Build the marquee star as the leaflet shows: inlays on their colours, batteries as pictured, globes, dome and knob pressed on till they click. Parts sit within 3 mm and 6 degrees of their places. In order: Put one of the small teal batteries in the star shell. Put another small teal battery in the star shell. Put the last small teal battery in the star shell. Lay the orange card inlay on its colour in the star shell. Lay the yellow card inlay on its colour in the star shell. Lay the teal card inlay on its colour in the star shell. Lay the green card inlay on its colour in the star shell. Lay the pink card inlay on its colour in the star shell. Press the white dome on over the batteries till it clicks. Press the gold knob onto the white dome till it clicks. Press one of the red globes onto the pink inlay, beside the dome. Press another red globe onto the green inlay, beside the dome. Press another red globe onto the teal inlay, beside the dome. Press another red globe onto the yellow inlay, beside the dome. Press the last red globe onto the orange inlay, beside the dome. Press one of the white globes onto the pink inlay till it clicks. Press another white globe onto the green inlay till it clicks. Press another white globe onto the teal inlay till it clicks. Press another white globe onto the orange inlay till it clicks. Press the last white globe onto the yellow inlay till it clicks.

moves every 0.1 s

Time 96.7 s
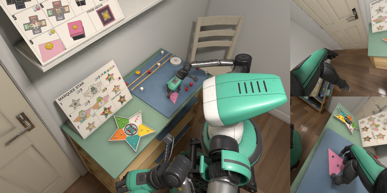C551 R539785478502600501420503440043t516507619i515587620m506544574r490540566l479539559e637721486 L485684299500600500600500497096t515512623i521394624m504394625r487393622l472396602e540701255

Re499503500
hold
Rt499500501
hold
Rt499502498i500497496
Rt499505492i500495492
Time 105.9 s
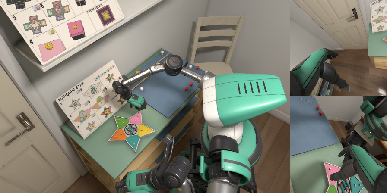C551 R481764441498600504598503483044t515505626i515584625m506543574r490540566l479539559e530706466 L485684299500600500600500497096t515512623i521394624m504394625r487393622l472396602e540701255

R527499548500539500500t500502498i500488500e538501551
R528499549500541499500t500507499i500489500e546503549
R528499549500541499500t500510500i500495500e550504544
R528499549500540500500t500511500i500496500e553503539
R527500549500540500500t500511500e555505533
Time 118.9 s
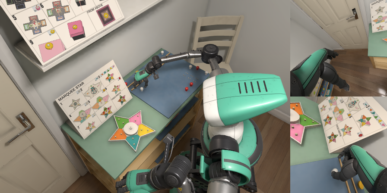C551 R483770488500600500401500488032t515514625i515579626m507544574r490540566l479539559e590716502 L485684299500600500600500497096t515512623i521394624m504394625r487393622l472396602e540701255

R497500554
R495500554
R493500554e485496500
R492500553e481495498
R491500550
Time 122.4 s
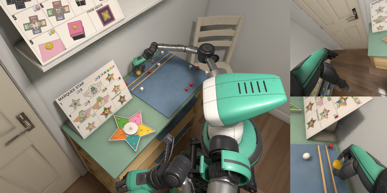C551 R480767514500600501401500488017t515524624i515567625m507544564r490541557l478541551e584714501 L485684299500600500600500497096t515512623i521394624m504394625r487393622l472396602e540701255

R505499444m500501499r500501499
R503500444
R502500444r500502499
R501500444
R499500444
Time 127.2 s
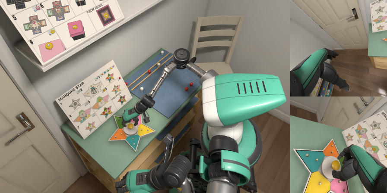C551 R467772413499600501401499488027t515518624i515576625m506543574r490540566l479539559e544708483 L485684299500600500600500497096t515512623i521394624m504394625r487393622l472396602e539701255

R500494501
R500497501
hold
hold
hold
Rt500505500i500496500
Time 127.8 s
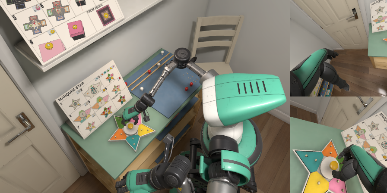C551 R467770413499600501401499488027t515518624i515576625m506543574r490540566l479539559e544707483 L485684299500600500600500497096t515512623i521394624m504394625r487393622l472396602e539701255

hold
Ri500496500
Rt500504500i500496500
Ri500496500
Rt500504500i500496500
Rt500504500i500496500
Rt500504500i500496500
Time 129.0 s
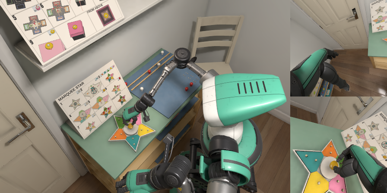C551 R467771413499600501401499488005t515532624i516562625m506543574r490540566l479539559e544707483 L485684299500600500600500497096t515512623i521394624m504394625r487393622l472396602e539701255

Rt499504500i500495500
Rt500504500i501495500
Rt500504500i501495500
Rt500504500i501495500
Rt500504500i500495500
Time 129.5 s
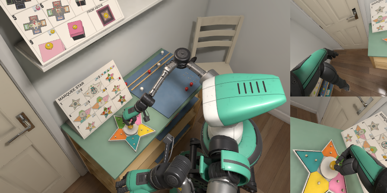C551 R467771413499600501401499488000t515538624i517554626m506543574r490540566l479539559e544707483 L485684299500600500600500497096t515512623i521394624m504394625r487393622l472396602e539701255

R501501500t500505500
R501504500t500504498i500495498
R500506500t502518493i504481492m500500498r500500498l500500499
R500508500t501511496i502488496m500500497r500500497l501500497
R500511500t503523490i505477489m500500497
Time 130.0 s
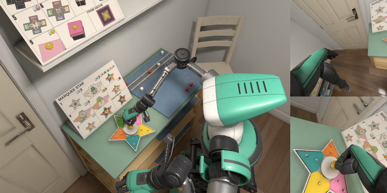C551 R468772413498600501401498488000t515541624i517550625m506543573r490540565l479539558e544708483 L485684299500600500600500497096t515512623i521394624m504394625r487393622l472396602e539701255

R500514501t506536480i508465478m500500497r500500497l501501497
R499515502t506540477i509462474m500500497r500500497
Rt507539477m500500497r500500497l500500498
R499515503m500500497r500500497l500500498
Rm500500497l500500498
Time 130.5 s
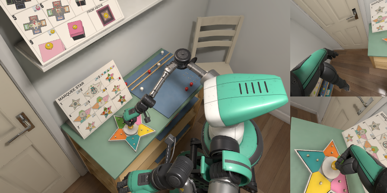C551 R468772412498600500401498488000t512542623i517548625m506543568r491540560l479540554e544709483 L486684299500600500600500497096t515512623i521394624m504394625r487393622l472396602e540701255

Rm500500497r500501497l500501498
Rm500500497l500501498
hold
R498512504m500501498r499501499l500501499
R498507504i508464475
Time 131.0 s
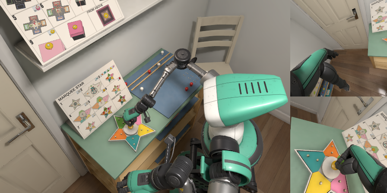C551 R468772412498600500401498488000t512542623i517548625m506544563r490541557l478541551e543709483 L486684299500600500600500497096t515512623i521394624m504394625r487393622l472396602e539701255

R498503504r499501499
R499499503r500501499
R500495502t509536480i507466477r500502499
R500489500i505481485e501492499
R501490500t511522487i504483487
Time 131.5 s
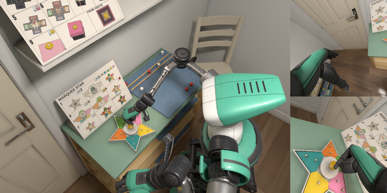C551 R467770413499600501401499488000t509556617i520532617m506546563r490543556l478542551e544707483 L485684300500600500600500497096t515512623i521394624m504394625r487393622l472396602e539701255

hold
R500500500t510521487
Rt509512495i502491494r500500501
Rt509514494i502489493m501499501l500500501
Rt508509496i502494496m501500500r500500499l500500499
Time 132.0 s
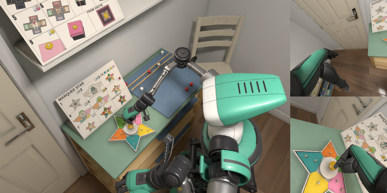C551 R468769413499600501401499488000t509555618i520535619m506546563r490543557l478542552e544706483 L485684299500600500600500497096t515512623i521394624m504394625r487393622l472396602e540701255

Rt506497502i499507503m500501498r500501498l500501498
Rt506492503i499511505
Rt506492504m500500499
R501496501t505489505i499514505m500499501r500499501l500499501
R502492502t504478506i499524505m500499505r500499504l501497504
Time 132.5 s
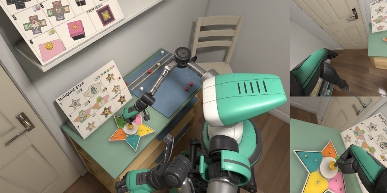C551 R468768413499600501401499488000t508550620i519542622m506546562r490544555l478542550e544706483 L485684299500600500600500497096t515512623i521394624m504394625r487393622l472396602e540701255

R509492507t503470504i499531503m500498508r500497507l501497506
R518496515t504472503i499530502m500499507l501498505
R528498525t503485500i499516499m500500506r500499503l500499503
R535499534i498506500m500499505r500500502l500500502
R537500538t502499500i499501500m500499504r500500502
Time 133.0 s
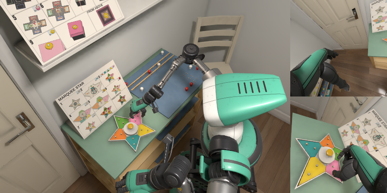C551 R481766425498600501401498488026t514518624i516576626m506544573r490541563l478539557e557707492 L485684299500600500600500497096t515512623i521394624m504394625r487393622l472396602e540701255

R536500538i499499500r500500502l501500502e553506524
R531500538r500500502
R526500538r500500502l500500502
R522500537t501501500i499499500
R518500536r500499501l500500501
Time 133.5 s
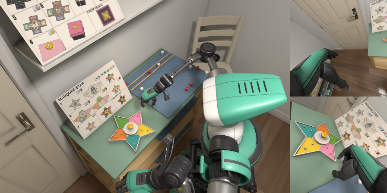C551 R496766445498600501401499488025t515519625i515574626m506543574r490541565l478539559e585712501 L485684299500600500600500497096t515512623i521394624m504394625r487393622l472396602e540701255

R513500536500500499500
R509500536
R504499535
R500500534
R495500533
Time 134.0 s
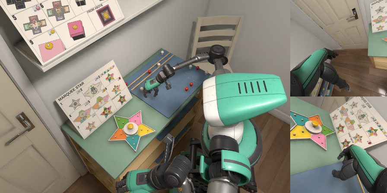C551 R499766464499600500401499488025t515519625i515574626m506543574r490540566l479539559e600717502 L485684299500600500600500497096t515512623i521394624m504394625r487393622l472396602e540701255

R491500533
R486499533
R482500532
R478500531
R474500530500500500500
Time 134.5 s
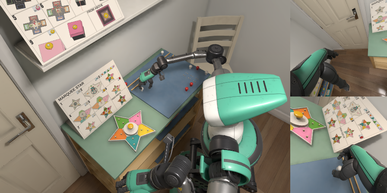C551 R490766481500600500401500488025t515519625i515574626m506543574r490540566l479539559e597716502 L485684299500600500600500497096t515512623i521394624m504394625r487393622l472396602e540701255

R469499529
R465500529e468491500
R461500529e463489497
R456500529
R455507526
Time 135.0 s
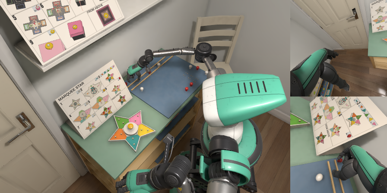C551 R469767497500600500401500487025t515519625i515574626m506543574r490540566l479539559e579712501 L485684299500600500600500497096t515512623i521394624m504394625r487393622l472396602e540701255

R456515523
R465518517
R476517511
R488511505
hold
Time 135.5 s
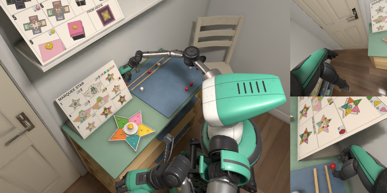C551 R456774503500600500401500487025t515519625i515574626m506543574r490540566l479539559e561714495 L485684299500600500600500497096t515512623i521394624m504394625r487393622l472396602e539701255

hold
hold
R500507501t500503500i500498500
R500514501t500506500i500494500
R500515501
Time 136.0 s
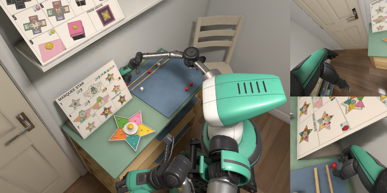C551 R456777504500600500401500488021t515522625i515572626m506543574r490540566l479539559e561715495 L485684299500600500600500497096t515512623i521394624m504394625r487393622l472396602e540701255

R500512500t500505500i500494500
R500506500t500505500i500494500
R501503500t500505500i500494500
Rt500505500i500494500
Rt500505500i500494500
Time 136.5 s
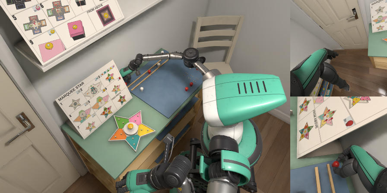C551 R456780504500600500401500488009t515529625i515563626m506543574r490540566l479539559e561717495 L485684299500600500600500497096t515512623i521394624m504394625r487393622l472396602e540701255

R500500500t500503499i500495499
Rt501508497i502491497m500500498r500501498l500500498
Rt501512496i502488495m500500497r500500497l501500497
Ri502489496m500500497r500500497
R501499499t501513497i501488497m500500497r500500497l501501497
R502493499m500500497r500500497
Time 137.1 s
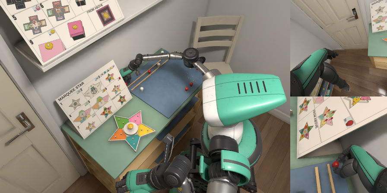C551 R456780504500600500401500488008t515530624i515562625m506544571r490540562l479539556e561717495 L485684299500600500600500497096t515512623i521394624m504394625r487393622l472396602e540701255

R506486499m500500497r500500497l500500498e507490503
R516474496i502488496m500500497r500500497l500500498
R528466491
R541468487m500500497r500501497l500501498
R547476483
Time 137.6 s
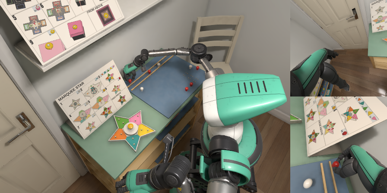C551 R467768500499600501401499488008t515530625i515562626m507544567r490540558l479540553e575712500 L485684299500600500600500497096t515512623i521394624m504394625r487393622l472396602e540701255

R547487480m500500497
R544495479r499501499l500501499
R539499477
R535499476m500501498r499501499l500501499
R530499475
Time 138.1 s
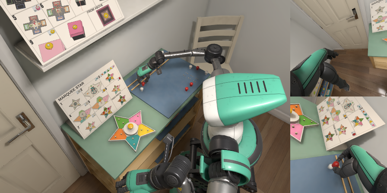C551 R489764489499600501401499488008t515530625i515562626m507544563r490542556l478542551e597716502 L485684299500600500600500497096t515512623i521394624m504394625r487393622l472396602e540701255

R525500474
R520500473
R516500472
R511500471
R507500470500500500500
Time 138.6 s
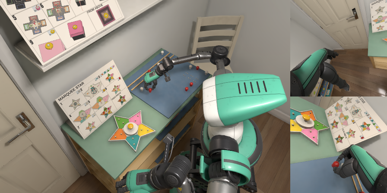C551 R499764474499600501401499488009t515530625i515562626m507545562r490542556l478542551e604718501 L485684299500600500600500497096t515512623i521394624m504394625r487393622l472396602e540701255

R502500468
R497500467
R492500466
R488500465
R483500464e462488501
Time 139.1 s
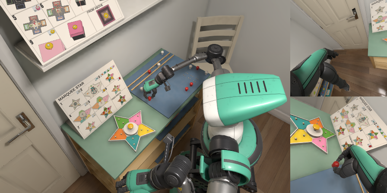C551 R496764456499600501401499488009t515530625i515562626m507545562r490542556l478542551e594715502 L485684299500600500600500497096t515512623i521394624m504394625r487393622l472396602e540701255

R479500462e456485497
R474499462e451484493
R471500461e449486489
R469500463e450488485
R469501466e454489482
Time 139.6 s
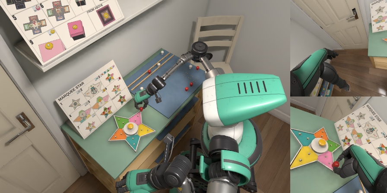C551 R484764438499600501401500488009t515530625i515562626m507545562r490542556l478542551e568707497 L485684299500600500600500497096t515512623i521394624m504394625r487393622l472396602e540701255

R476505475e466495485
R485507485
R493506494
hold
hold
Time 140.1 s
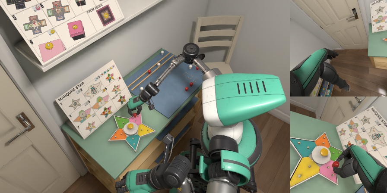C551 R474767428499600501401499488009t515530625i515562626m507545562r490542556l478542551e558706492 L485684299500600500600500497096t515512623i521394624m504394625r487393622l472396602e539701255

hold
R501509500500500501500
R501519500
R500522500
R500519500
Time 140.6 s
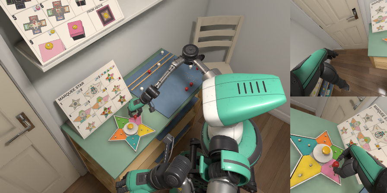C551 R474772428498600501401498488009t515530625i515562626m507545562r490542556l478542551e557709493 L485684299500600500600500497096t515512623i521394624m504394625r487393622l472396602e539701255

R500515500
R501511500
R500507500
R500505500
hold
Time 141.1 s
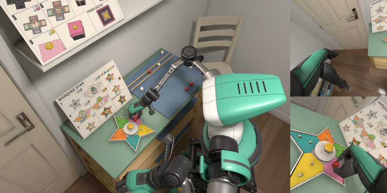C551 R474779428498600501401498488009t515530625i515562626m507545562r490542556l478542551e556712492 L485684299500600500600500497096t515512623i521394624m504394625r487393622l472396602e539701255

hold
hold
R500501500t502521493i503480492m500500502r500501501l501500501
R500502500t504531487i506470486
Rt504534485i506468484m500500501r500501500
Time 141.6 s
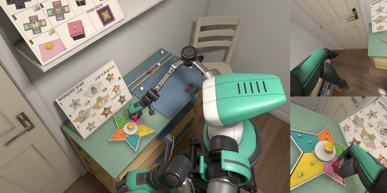C551 R474779428498600501401498488008t515530624i515561625m507545564r490542557l478542552e556712492 L485684299500600500600500497096t515512623i521394624m504394625r487393622l472396602e539701255

R500503500
R500504500m500500499l500500499
R500506500
R500510500
R500513500
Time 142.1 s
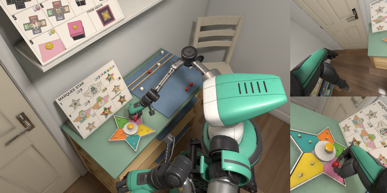C551 R474779428497600501401497488007t514531624i516561625m507545563r490543556l478542551e556712492 L486684299500600500600500497096t515512623i521394624m504394625r487393622l472396602e539701255

R501513500
hold
R500506500e499498499
R500501500
R500498500
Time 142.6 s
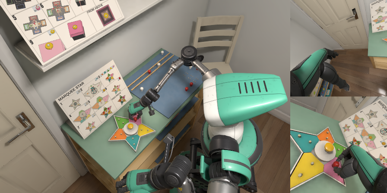C551 R474779428498600501401498488007t514531624i516561625m507545563r490543556l478542551e556711492 L485684299500600500600500497096t515512623i521394624m504394625r487393622l472396602e540701255

R501496500
hold
hold
hold
hold
R500500500t503526490i504475489
